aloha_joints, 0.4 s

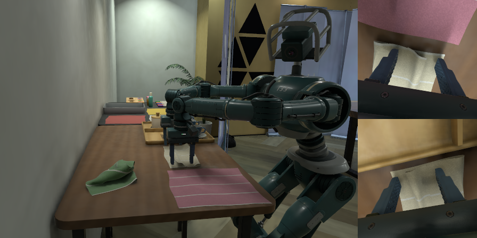R joints 89 25 -90 79 -91 90 -36, 530 -111 825, -1 0 -100, -100 0 1, 57. L joints 92 26 -94 79 -87 88 -36, 532 120 825, -1 0 -100, 100 1 -1, 61. Torso joints 261. Base. Camera 721 1064 1185, -18 -96 -21, -98 18 2
[1.612, 0.452, -1.648, 1.379, -1.520, 1.527, -0.637, 0.55, 1.559, 0.435, -1.564, 1.384, -1.580, 1.577, -0.623, 0.52, 0.261, 0.000, 0.000, 0.000]

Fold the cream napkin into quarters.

[1.612, 0.414, -1.643, 1.285, -1.517, 1.534, -0.691, 0.70, 1.561, 0.396, -1.561, 1.287, -1.579, 1.579, -0.682, 0.70, 0.261, 0.000, 0.000, 0.000]
